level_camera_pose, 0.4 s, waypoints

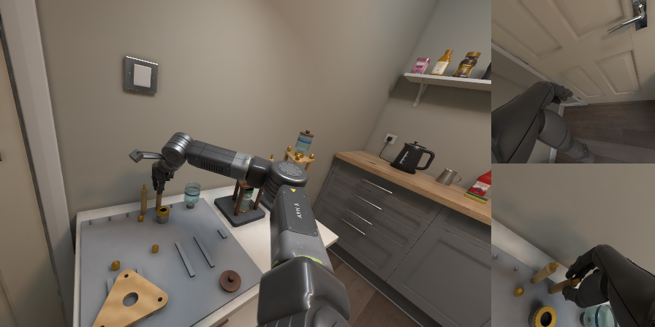R -218 394 570, 0 100 1, -61 0 79, 12, tips 16 32 125, 22 60 126, 4 58 127, -10 41 66, -22 39 60. L -440 115 0, 0 100 0, 92 0 -38, 96, tips 15 12 123, 21 -106 124, 4 -106 125, -13 -107 122, -28 -104 102. Base. Head -68 17. Camera 498, 9 37 92, 97 -23 0
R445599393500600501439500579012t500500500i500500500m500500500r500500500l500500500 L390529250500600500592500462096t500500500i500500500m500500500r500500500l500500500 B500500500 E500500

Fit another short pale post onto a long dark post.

R445595393499600500439500579000t499508497i499495499m501495499l500500499 E501500
